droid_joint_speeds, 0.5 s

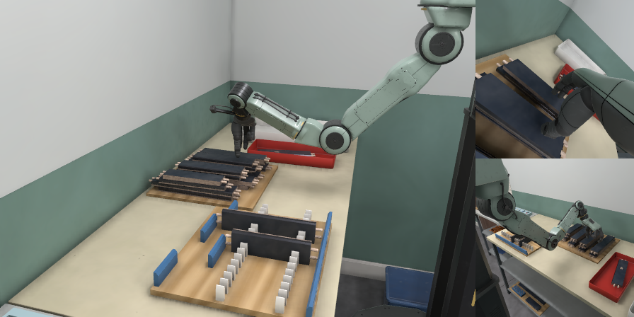R joints 4 35 81 -40 -109 71, 685 -162 922, 0 -1 -100, -1 -100 1, 75, tips 19 9 149, 30 103 150, 8 104 150, -13 48 80. Torso joints 631. Base. Camera 416 1432 1443, 16 -93 -33, -98 -18 2

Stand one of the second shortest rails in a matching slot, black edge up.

[-0.34, 0.44, -0.83, 0.03, 0.02, 0.60, 0.34, 0.000, 0.000, 0.000, 0.000, 0.000, 0.000, 0.000, 0.000, 0.000, 0.000, 0.000, 0.000, 0.000, 0.000, 0.000, 0.000]
